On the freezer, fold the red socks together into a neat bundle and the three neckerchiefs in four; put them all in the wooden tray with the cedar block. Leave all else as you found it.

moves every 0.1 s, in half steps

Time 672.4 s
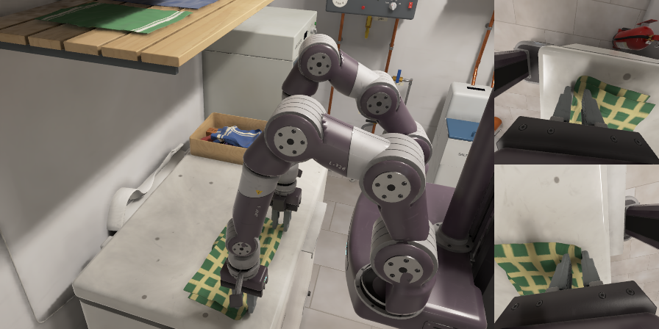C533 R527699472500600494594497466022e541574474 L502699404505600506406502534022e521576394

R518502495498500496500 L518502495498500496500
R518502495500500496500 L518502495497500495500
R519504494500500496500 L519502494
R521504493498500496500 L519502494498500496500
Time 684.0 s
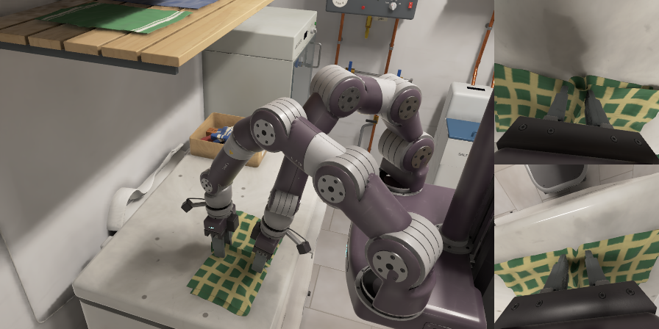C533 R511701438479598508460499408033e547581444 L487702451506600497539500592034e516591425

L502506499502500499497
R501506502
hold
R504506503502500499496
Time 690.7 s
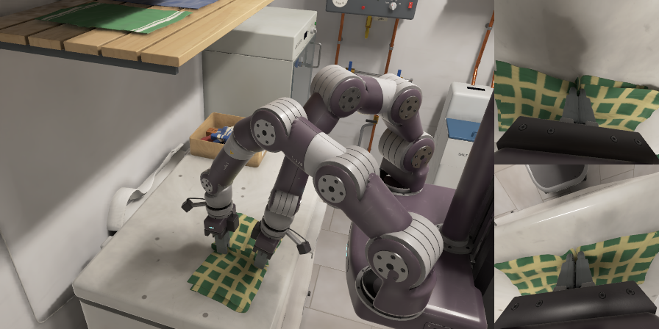C533 R511701439479597509459500409007e547581444 L487702451506600497539500592004e516591425

hold
hold
hold
R500506500
hold
hold
R502504499
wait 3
R501506502
hold
R502504499
hold
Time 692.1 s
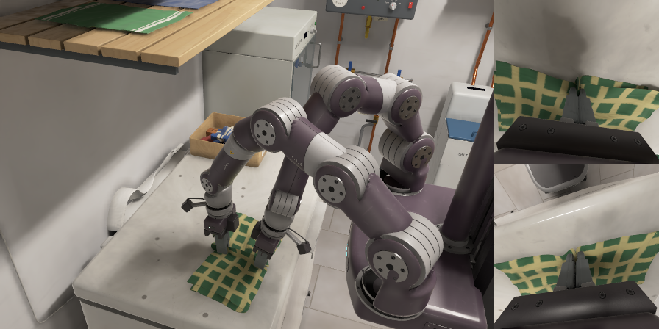C533 R511701439479597509459500409007e547581444 L487702451506600497539500592004e516591425

hold
hold
R501496502 L502496499
R503486501 L502486499
R502480499500498500500 L502478499502498499500
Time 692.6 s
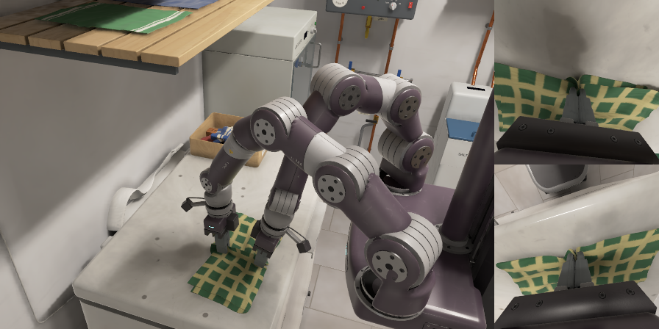C533 R511700439480598509459500409005e547579444 L486701451507600497539500592004e517590424

R504474500500496500495 L504472498501496502500
R505472502499496498500 L503472496502496504500
R505474504499496498500 L501474497502496504500
R503478505499494498500 L500478496501494502500
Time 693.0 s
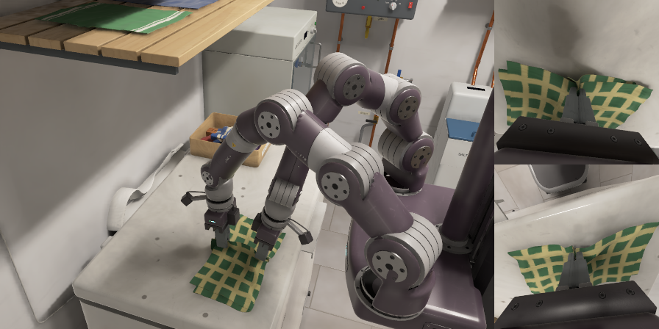C533 R511694439480598508462500407002e549574445 L487695451505600499536499593004e519585422

R503480505 L500480496499496503500
R505488504502498499500 L501486497499498503500
hold
hold
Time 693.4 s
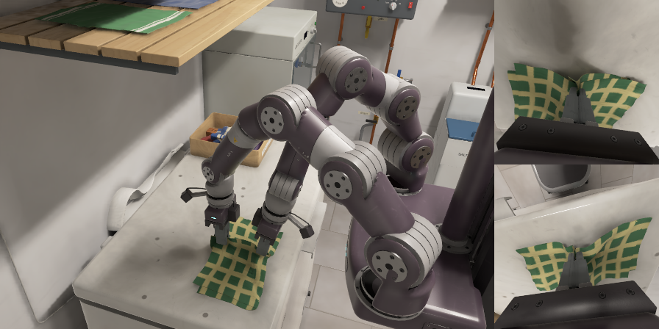C533 R512692440481598508464500407002e550572446 L486692450503600499534500594004e520582421

hold
hold
hold
R504482500500496500500 L504482498500496500500
R506466503501492502500 L504466498500494500500
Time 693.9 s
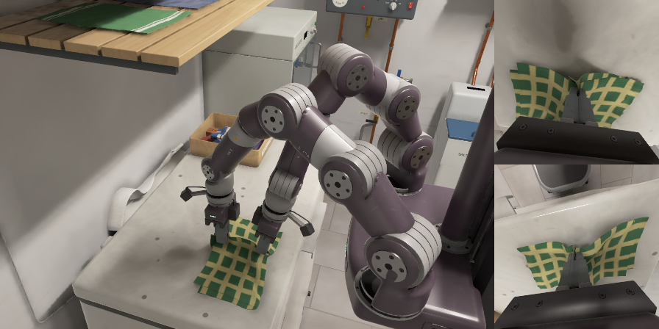C533 R512689440480598507466500406002e550571447 L486690450504600499532500595004e520582421

R510460506501490502500 L505458497500492500500
R512458505501490502500 L506458494500492500500
R510456506502490504500 L504456495500492500500
R508456507502488504500e528466514 L506456494500490500500
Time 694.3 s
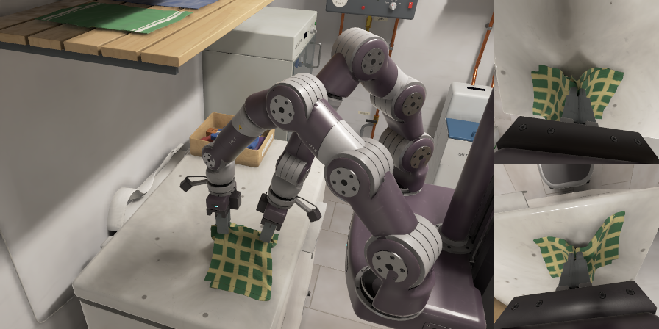C533 R514680442477597507474500404002e557563450 L487681449503600500526500596004e523575418

R508452507501486502500e528466517 L506452494503486501500
R509452509502484504500e533468518 L506450494503484501500
R512450509502482504500e538468520 L506448494501484502500e509486491
R511448512504482503500 L508448493501482502500
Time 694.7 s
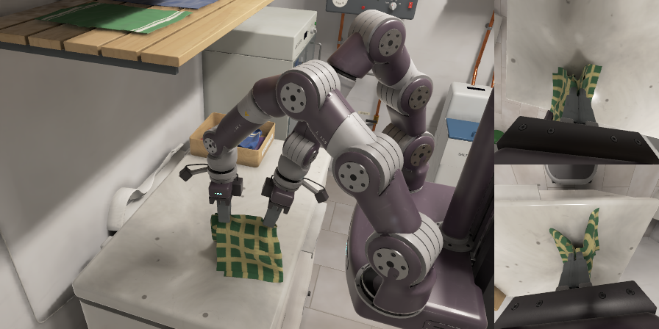C533 R516669444474596505486501401002e565555454 L488670448502600501514498599004e527568414

R509454513505482504500 L510452492504480503500
R509460511505480504500 L508458493504480503500
R509466511504478503500 L507468492503480501500
R507474512503480501500 L507474492502480499500
